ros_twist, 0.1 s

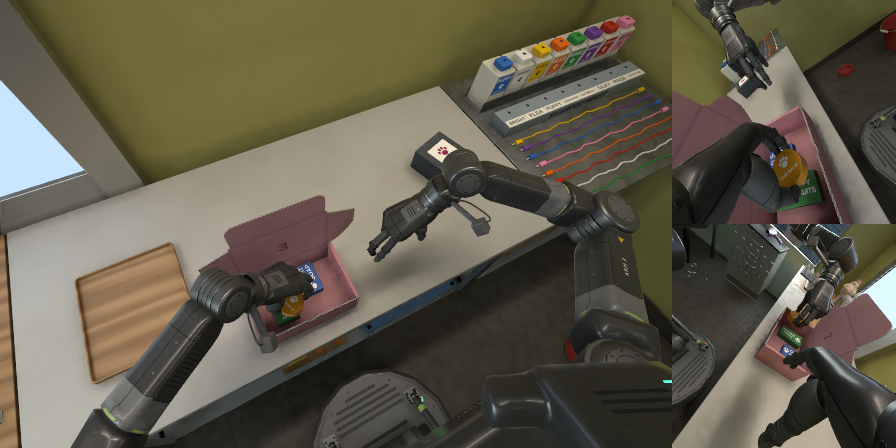R 410 -138 155, -1 -1 -100, 6 100 -1, 96, tips 15 -12 123, 24 104 125, 6 106 125, -10 40 66, -21 39 60. L 412 126 122, -1 1 -100, -18 98 1, 47, tips 15 -15 124, 24 -78 125, 6 -77 125, -10 -43 56, -22 -42 51. Base. Camera 180 170 859, 42 -26 -87, -46 -89 4

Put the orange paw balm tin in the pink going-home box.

right_twist: {linear: {x: 0.000, y: 0.000, z: 0.000}, angular: {x: 0.00, y: 0.00, z: 0.00}}
right_gripper: {position: 0.096}
right_thumb: {thumb_x: 0.000, thumb_y: 0.000, thumb_z: 0.000}
right_index: {index_x: 0.000, index_y: 0.000, index_z: 0.000}
right_middle: {middle_x: 0.000, middle_y: 0.000, middle_z: 0.000}
right_ring: {ring_x: 0.000, ring_y: 0.000, ring_z: 0.000}
right_little: {little_x: 0.000, little_y: 0.000, little_z: 0.000}
left_twist: {linear: {x: -0.001, y: -0.206, z: -0.005}, angular: {x: -0.01, y: -0.02, z: -0.58}}
left_gripper: {position: 0.033}
left_thumb: {thumb_x: 0.000, thumb_y: 0.000, thumb_z: 0.000}
left_index: {index_x: 0.000, index_y: 0.000, index_z: 0.000}
left_middle: {middle_x: 0.000, middle_y: 0.000, middle_z: 0.000}
left_ring: {ring_x: 0.000, ring_y: 0.000, ring_z: 0.000}
left_little: {little_x: 0.000, little_y: 0.000, little_z: 0.000}
cmd_vel: {linear: {x: 0.000, y: 0.000}, angular: {z: 0.00}}
